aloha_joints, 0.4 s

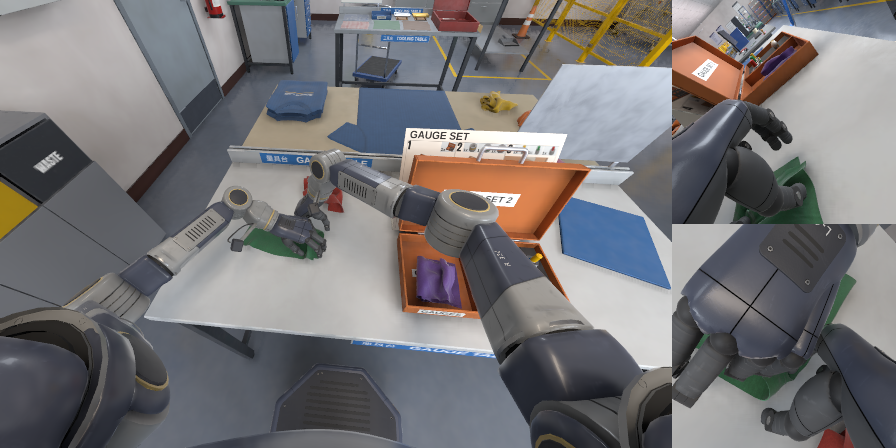R joints -10 75 -84 40 86 -68 -37, 535 103 26, -3 -33 -94, 9 94 -33, 49, tips 15 16 125, 24 80 125, 6 79 126, -10 40 66, -21 39 59. L joints 54 54 -86 77 110 -73 -84, 448 113 26, -3 -34 -94, 9 94 -34, 46, tips 15 -17 125, 23 -77 125, 6 -78 125, -10 -40 66, -22 -39 60. Torso joints 552. Base. Head 5 52. Camera 108 8 607, 61 5 -79, 9 -100 0
[0.941, 0.942, -1.493, 1.338, 1.926, -1.274, -1.474, 0.48, 0.015, -0.017, 0.125, 0.023, -0.077, 0.125, 0.006, -0.078, 0.125, -0.010, -0.040, 0.066, -0.022, -0.039, 0.060, -0.176, 1.314, -1.464, 0.701, 1.504, -1.191, -0.645, 0.51, 0.015, 0.016, 0.125, 0.024, 0.080, 0.125, 0.006, 0.079, 0.126, -0.010, 0.040, 0.066, -0.021, 0.039, 0.059, 0.552, 0.000, 0.000, 0.000, 0.088, 0.908]

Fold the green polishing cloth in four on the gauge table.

[0.938, 0.980, -1.487, 1.375, 1.913, -1.281, -1.411, 0.52, 0.015, -0.013, 0.125, 0.023, -0.077, 0.125, 0.006, -0.079, 0.125, -0.010, -0.040, 0.066, -0.022, -0.039, 0.060, -0.147, 1.322, -1.445, 0.750, 1.506, -1.189, -0.632, 0.49, 0.015, 0.015, 0.125, 0.024, 0.078, 0.126, 0.006, 0.078, 0.125, -0.010, 0.041, 0.066, -0.021, 0.039, 0.059, 0.552, 0.000, 0.000, 0.000, 0.088, 0.908]
